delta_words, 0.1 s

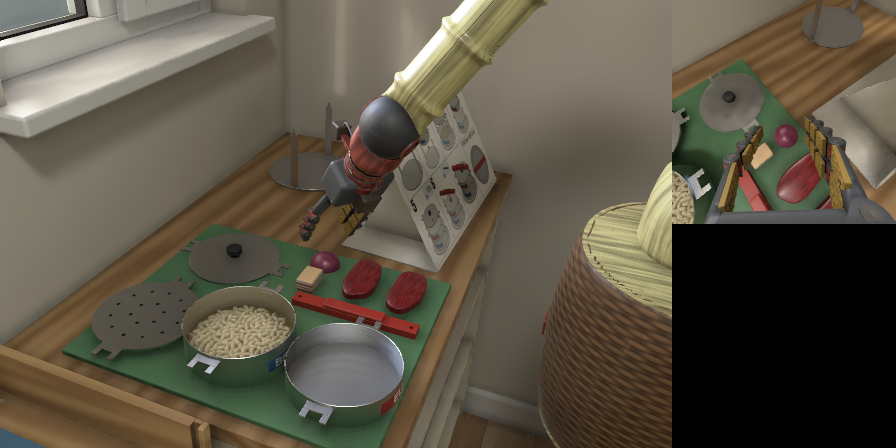R -1 529 891, -29 83 48, 86 1 51, 68. Base. Camera 626, 1 51 86, 100 -2 0

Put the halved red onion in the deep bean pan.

R left 1 down 26 away 6 tipaway 0
